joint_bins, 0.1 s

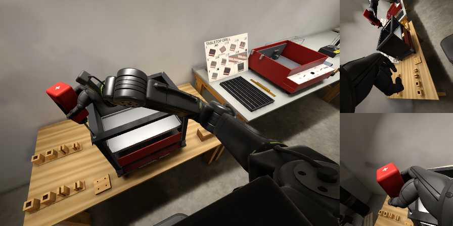R joints 56 19 -52 121 38 -67 103, 468 114 583, -4 88 -48, 100 2 -4, 40, tips 8 10 104, 17 60 104, 5 64 105, -10 72 102, -22 59 91. L joints 47 119 -66 102 148 -61 -98, 312 513 490, 17 5 -98, -46 89 -3, 8, tips 14 -25 90, 14 -55 92, 5 -37 62, -8 -33 55, -18 -33 50. Torso joints 830. Base. Head -23 49. Camera 122 -29 858, 61 -26 -75, -40 -92 0

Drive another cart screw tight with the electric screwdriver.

128 128 128 128 128 128 128 78 128 128 128 128 128 128 128 128 128 128 128 128 128 128 128 128 128 128 128 128 128 128 27 128 128 128 128 128 128 128 128 128 128 128 128 128 128 128 128 128 128 128 128 128
